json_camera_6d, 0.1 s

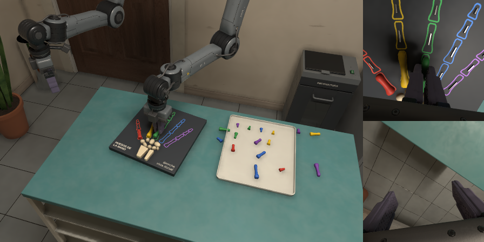R -495 -151 1131, 0 70 71, 46 63 -62, 94. L -87 31 1153, -1 70 72, 90 32 -31, 10. Base. Camera 892, 0 -70 -72
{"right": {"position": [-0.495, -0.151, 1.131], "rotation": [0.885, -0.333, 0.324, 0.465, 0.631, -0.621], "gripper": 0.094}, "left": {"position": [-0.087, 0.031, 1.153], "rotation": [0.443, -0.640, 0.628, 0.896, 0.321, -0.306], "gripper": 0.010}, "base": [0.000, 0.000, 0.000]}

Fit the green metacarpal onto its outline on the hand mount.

{"right": {"position": [-0.495, -0.151, 1.131], "rotation": [0.885, -0.333, 0.324, 0.465, 0.631, -0.621], "gripper": 0.094}, "left": {"position": [-0.087, 0.035, 1.157], "rotation": [0.443, -0.640, 0.627, 0.896, 0.320, -0.306], "gripper": 0.000}, "base": [0.000, 0.000, 0.000]}
